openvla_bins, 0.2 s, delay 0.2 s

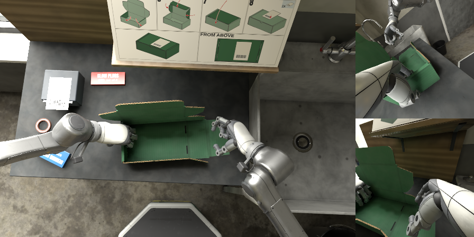R 115 62 979, -62 20 76, -9 -98 18, 24, tips 15 22 122, 17 78 124, 6 48 80, -11 43 72. L -187 82 1061, 6 20 98, -100 5 5, 3, tips 17 -42 132, 28 -61 135, 6 -61 134, -11 -62 130. Base. Camera 1079, 1 -20 -98

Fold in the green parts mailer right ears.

127 111 146 128 128 128 39 128 135 126 129 120 126 128 128 126 128 128 126 128 128 128 128 128 128 0 128 128 128 128 128 128 128 128 128 128 129 128 128 128 128
